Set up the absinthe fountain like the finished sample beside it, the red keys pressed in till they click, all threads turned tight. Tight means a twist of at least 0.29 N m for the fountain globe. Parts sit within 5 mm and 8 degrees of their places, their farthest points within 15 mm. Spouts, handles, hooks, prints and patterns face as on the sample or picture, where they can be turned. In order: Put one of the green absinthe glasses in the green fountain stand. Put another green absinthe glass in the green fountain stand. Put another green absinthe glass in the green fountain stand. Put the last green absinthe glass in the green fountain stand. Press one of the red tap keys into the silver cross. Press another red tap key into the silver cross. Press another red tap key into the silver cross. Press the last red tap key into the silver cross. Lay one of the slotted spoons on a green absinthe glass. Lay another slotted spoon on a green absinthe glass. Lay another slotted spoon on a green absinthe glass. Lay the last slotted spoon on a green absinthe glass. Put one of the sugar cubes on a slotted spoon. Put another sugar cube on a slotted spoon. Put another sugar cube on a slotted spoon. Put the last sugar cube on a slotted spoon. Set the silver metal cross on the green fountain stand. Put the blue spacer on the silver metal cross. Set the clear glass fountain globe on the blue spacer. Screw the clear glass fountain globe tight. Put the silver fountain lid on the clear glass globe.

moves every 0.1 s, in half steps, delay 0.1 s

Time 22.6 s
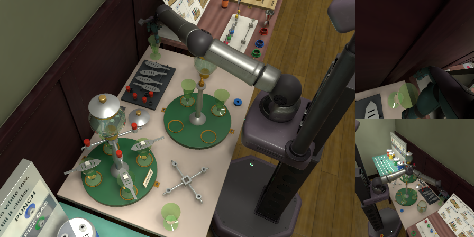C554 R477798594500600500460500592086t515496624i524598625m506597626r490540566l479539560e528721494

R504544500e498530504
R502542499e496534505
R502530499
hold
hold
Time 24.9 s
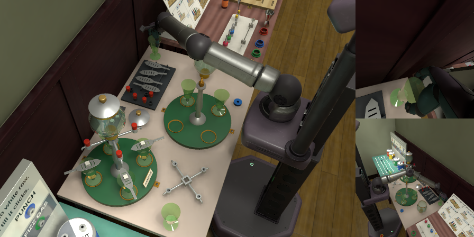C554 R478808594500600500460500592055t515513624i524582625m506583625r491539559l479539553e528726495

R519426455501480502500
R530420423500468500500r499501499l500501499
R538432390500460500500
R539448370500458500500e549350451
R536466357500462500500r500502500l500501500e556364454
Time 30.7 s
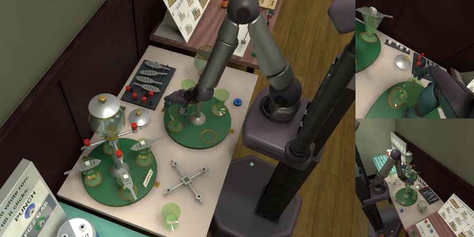C554 R507803476500600501419499559086t515497624i524598626m506597625r490540564l478540558e557669477

R489414441500494500500r500500502
R484428402500490500500
R478452373498486501500
R481478359497484499500
R487498350497484499500
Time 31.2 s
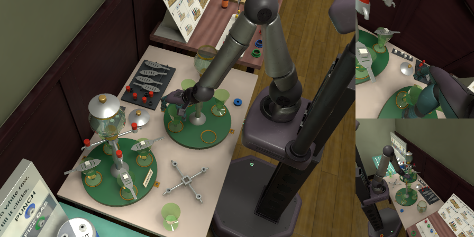C554 R504790462500600501416499555086t515497624i524598626m506597625r490540566l478539559e568661467

R494510351499486498500
R501512349500488500500
R505512349
R507510348498494501500
R507508348498494501500
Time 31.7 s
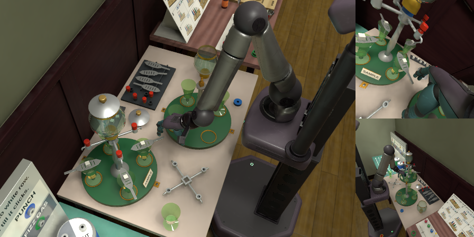C554 R503791435500600501412500548086t515497624i524598626m506597625r490540566l478539559e560664458

R510506348
R508504347
R510504348
R510506348499498498500
R510506348
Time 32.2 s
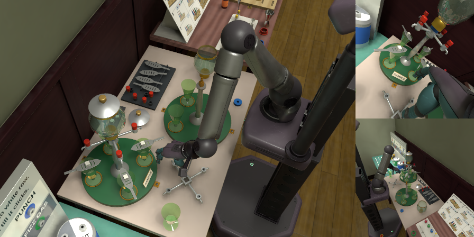C554 R504792402500600501411499546086t515497624i524598626m506597625r490540566l478539559e550671445

R508508349
R509512351498498501500
R509518363
R509526382
R506526414500498500500
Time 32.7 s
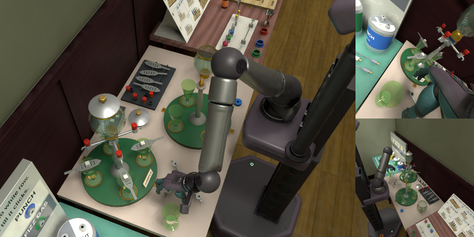C554 R505795373500600500411500545086t515497624i524598626m506597625r490540566l478539559e544682429

R504518450
hold
hold
R502500499498500501500
hold
hold
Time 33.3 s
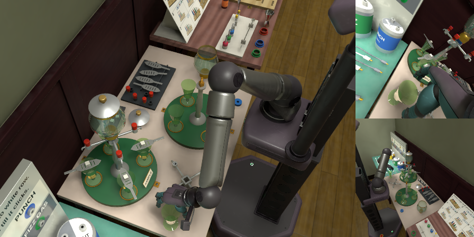C554 R505798365500600500410500544086t515497624i524598626m506597625r490540566l478539559e542688421

hold
R496510505
R491520505
R490532506
R495538503
R499540503
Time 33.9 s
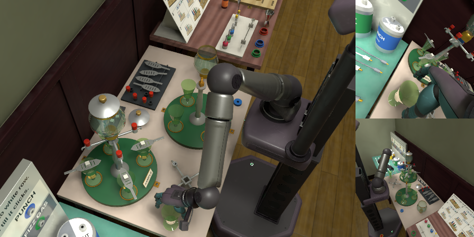C554 R504801365500600500410500544086t515497624i524598626m506597625r490540566l478539559e541690420

R503540501
R501530502
hold
hold
R503500501
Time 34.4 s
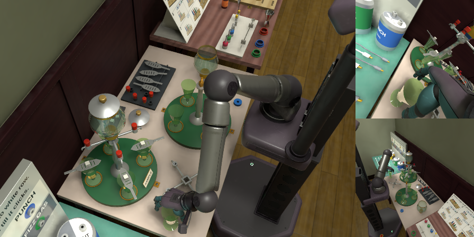C554 R504808365500600500410500544086t515497624i524598626m506597625r490540566l478539559e539694418

hold
hold
Rt500512500i500489500m500488500
hold
Rt500511500i500490500m500488500
Rt500509500i500490500m500495500
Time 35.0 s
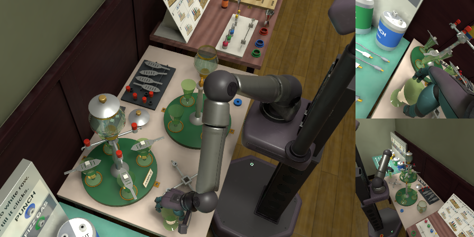C554 R504808365500600500410500544065t515507625i524588626m506587625r490540566l478539559e539694418

Rt500504500i500496500m500495500
Rt500498500i500496500m500495500
Rt500502500i499499500m500499500
Rt500510499i499496499m500497499r500501498l501500499
Rt501517498i499494499m500496499r500500497l501500497
Rt501516498i500493499m500494499
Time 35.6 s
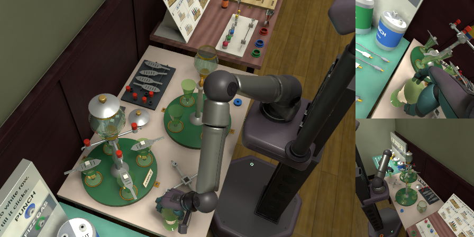C554 R504808365500600500410500544057t515510625i524582626m506582625r490540566l479539559e539694418

Rt501516498i500490499m500491498r500500497
Rr500500497l500500498
Rr500500497l500500498
Rt500516498r500500497l500501498
hold
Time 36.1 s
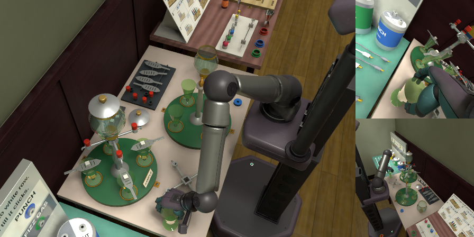C554 R504808365500600500410500544054t515512624i524581625m507582625r491540560l479540555e539694418

Rm500491499r500501497l500501498
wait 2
Rt501515499r499501499l500501498
R501496502
hold
Ri499493500m499493499r500501499
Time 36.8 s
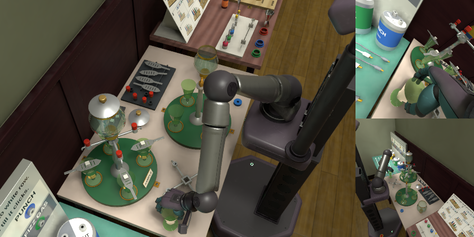C554 R504808365500600500410500544055t515511624i524581625m507581625r490541557l478542551e539694418

R503496501
Rr500502499
Ri499492499
hold
R502494503
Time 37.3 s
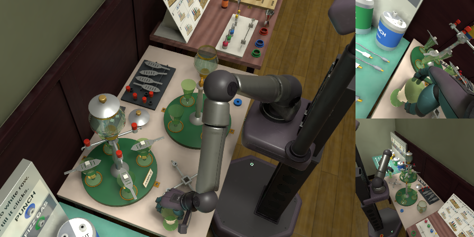C554 R504808365500600500410500544055t515512624i524581625m506582625r490543556l478542551e539694418

R506476513500502500500
R512458528500506500500
R526448561500512500500
R538452596500518500500
R551462624500528500500
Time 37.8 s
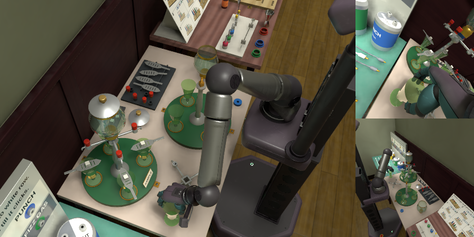C554 R506802370500600500412500547055t515512624i524581625m506582625r490543556l478542551e540690421

R556470637500534500500
R560476642500542500500
R562480643502544499500
R563484644502546499500
R563486644502546499500e538452550
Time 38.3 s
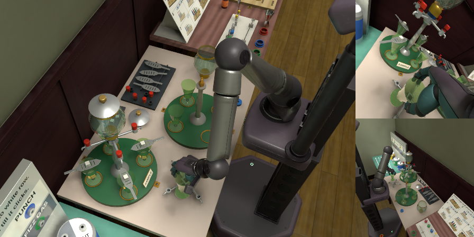C554 R516797397500600499426500567055t515512624i524581625m506582625r490543556l478542551e546677434

R562488645502544499500e542454549
R562490645502542499500
R562490645500540500500
R563492644500536500500
R563494644500534500500
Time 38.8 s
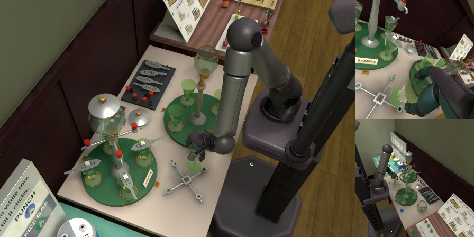C554 R528795425500600499448500586055t515512624i524581625m506582625r490543556l478542551e554668444

R562496643502532499500
R562500643502532499500
R562504638502530499500
R554516622500528500500
R545524599500524500500
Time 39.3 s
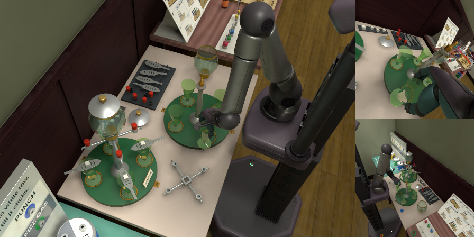C554 R539795452500600500468500595055t515512624i524581625m506582625r490543556l478542551e563662454

R530522564
Rt500515498m501492498
R508504514
hold
hold
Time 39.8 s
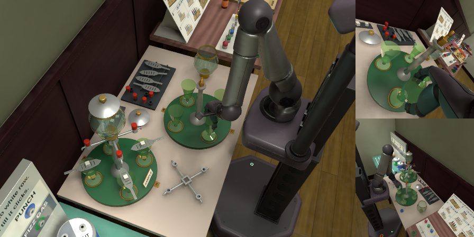C554 R544799463500600499476501597054t515512624i524581625m507582625r490543556l478542551e563662458

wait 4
R501500502
hold
hold
hold
R501510502502500499500
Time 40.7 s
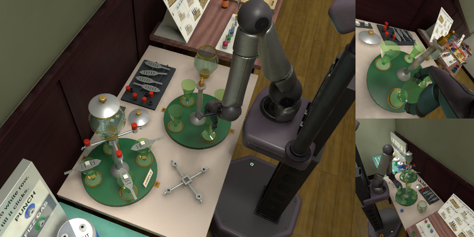C554 R544799463500600500476500597054t515512624i524581625m507582625r490543556l478542551e562662458

R501520502503500498500
R501526502
R501522502
R501514502
hold
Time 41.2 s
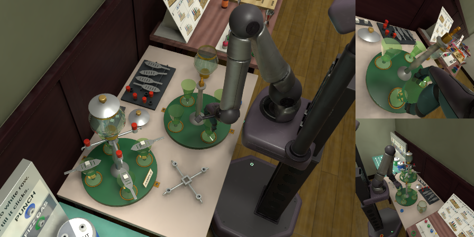C554 R544803463501600501476499597054t515512624i524581625m507582625r490543556l478542551e556666457

hold
R503500501
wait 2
Rt501511499i499494500m500494499
Rt500504500i500498500m500498500
Rt500499500i500501500m500501500
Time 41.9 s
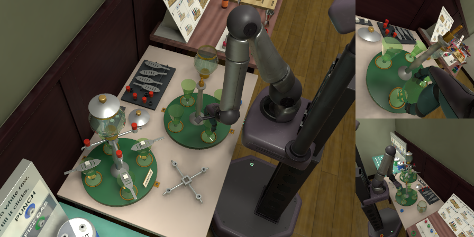C554 R544803463501600501476499597055t515511624i524581625m507582625r490543556l478542551e555667457

Rt500497500i500503500m500503500
Rt500495500i500505500m500505500
Rt500488500i499514500m500513500r500498504l500498504
Rt500490500i499511500m500510500r500499503l500499503
Rt500494500i499506500r500498507l501498506
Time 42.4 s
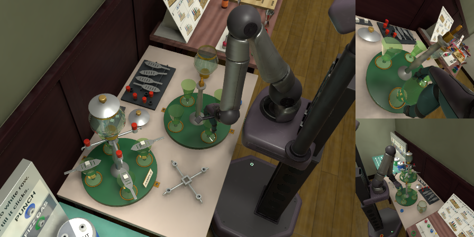C554 R544803463501600501476499597068t515505624i524588626m507589625r490543557l478541551e555667457

Rr500499504
R503490501r500500504l500500503
R503476501m499500500r500500502l500500502
R503460501r500500502l500500502
R503450501
